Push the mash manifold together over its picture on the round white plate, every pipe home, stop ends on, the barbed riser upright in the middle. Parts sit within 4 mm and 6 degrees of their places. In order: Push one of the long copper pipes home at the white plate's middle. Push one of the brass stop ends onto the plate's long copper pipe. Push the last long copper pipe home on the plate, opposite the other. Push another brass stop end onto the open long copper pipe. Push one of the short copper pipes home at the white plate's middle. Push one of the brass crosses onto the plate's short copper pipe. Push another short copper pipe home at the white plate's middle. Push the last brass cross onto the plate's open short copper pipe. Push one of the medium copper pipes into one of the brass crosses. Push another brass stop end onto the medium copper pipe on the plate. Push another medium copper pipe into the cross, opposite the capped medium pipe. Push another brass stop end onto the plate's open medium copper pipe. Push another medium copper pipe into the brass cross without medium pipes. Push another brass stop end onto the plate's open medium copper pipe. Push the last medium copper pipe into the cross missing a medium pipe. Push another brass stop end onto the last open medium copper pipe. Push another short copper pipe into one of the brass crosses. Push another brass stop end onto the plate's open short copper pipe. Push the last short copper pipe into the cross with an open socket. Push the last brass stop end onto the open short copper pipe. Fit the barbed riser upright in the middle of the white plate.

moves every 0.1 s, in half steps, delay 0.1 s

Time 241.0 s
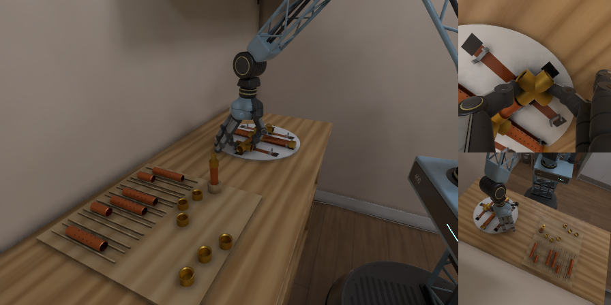C528 R515602462498600499403497476043t500465676i530606672m500532678r470595676e587456410

Rm500500499r500501500
Rt500499500m500500499
Rt500499500m500501500
Rt500497500i500502499m500502500r500502499
Rt500493500i500508495m500506501r500510494
Rt500493500i500512491m500507501r500516491
R500492500t500495500i500509494m500505500r500520487
R500484500t500499500i500513490m500501500r500516489
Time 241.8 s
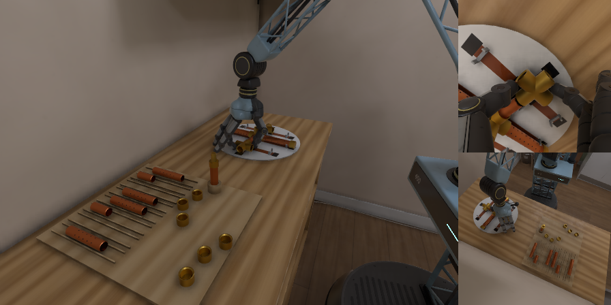C528 R516602462498600499403497476059t500458676i530611668m500540678r470608670e588456410

R501470502r500512490
R502462499500502500500t500502500i500510492m500498500r500509493
R500466497500510500500t500505500m500495500
R497482493500522500500t500508500m500492500
R491494489500540500500t500511500m500490500
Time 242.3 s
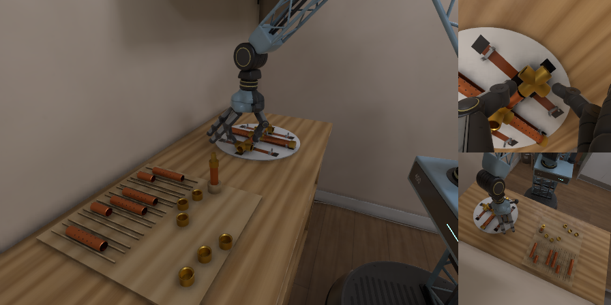C528 R516595462497600499402497479057t500459676i530623658m500539678r470624657e590454408

R490498485500556500500t500501500m500498500
R489498480500566500500t500507499i500499500m500489498r500497502
R489500480500568500500t500502500i500502498m500498500r500499500e479502461
R489500480500564500500t500505500i500502498m500496500r500501499
R490500485500554500500t500502500m500498500r500502499
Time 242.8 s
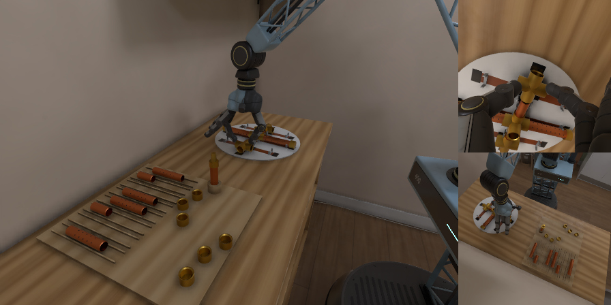C528 R513594457497600501406497533036t500468675i530621661m500528677r470623658e586454399

R494506489498538501500t500508498i500501499m500487496r500497503
R498512494498522501500t500502500i500503497m500499500r500500501
R499524498t500504499i500502498m500495499r500498501
R500530500t500498501i500505496m500506502r500502498
R500530500
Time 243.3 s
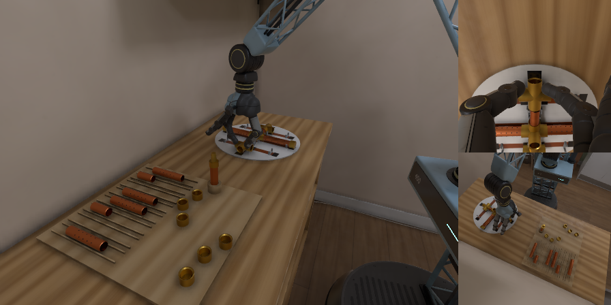C528 R512596455497600501417497555027t500472675i530620661m500523677r470624658e584455397

R501524502r500503497
R503514503
R503506507
R503500507r500503497
R503500507
